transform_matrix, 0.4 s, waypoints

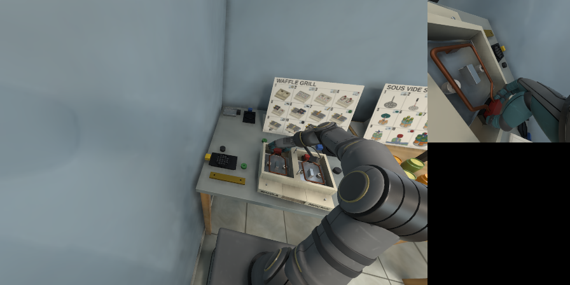R 512 -20 63, 34 -1 -94, 7 100 1, 29, tips 10 17 104, 18 59 105, 6 59 104. Base. Camera 17 176 563, 69 15 -71, 21 -98 0
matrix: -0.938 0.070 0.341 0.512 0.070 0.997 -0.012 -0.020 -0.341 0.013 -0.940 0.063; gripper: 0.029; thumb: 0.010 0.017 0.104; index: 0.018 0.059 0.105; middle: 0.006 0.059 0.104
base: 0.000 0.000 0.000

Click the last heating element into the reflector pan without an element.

matrix: -0.941 0.067 0.330 0.512 0.067 0.998 -0.011 -0.020 -0.330 0.012 -0.944 0.051; gripper: 0.014; thumb: 0.017 0.056 0.087; index: 0.017 0.037 0.097; middle: 0.005 0.041 0.097
